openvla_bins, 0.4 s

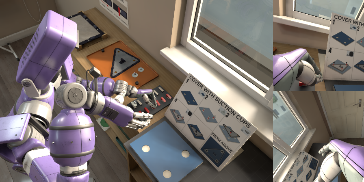R -1 45 777, 46 -15 87, 69 68 -25, 96, tips 15 -12 123, 21 106 124, 4 106 125, -13 107 122. L 101 83 1372, 54 82 20, -69 56 -45, 0, tips 15 -42 124, 17 -52 125, 6 -43 72, -10 -40 64. Base. Camera 1195, -1 -64 -77

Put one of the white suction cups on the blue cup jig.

128 128 128 128 128 128 255 128 128 128 128 128 128 128 128 128 128 128 128 112 120 130 132 97 114 42 127 151 131 125 105 132 128 128 130 128 128 130 128 128 128
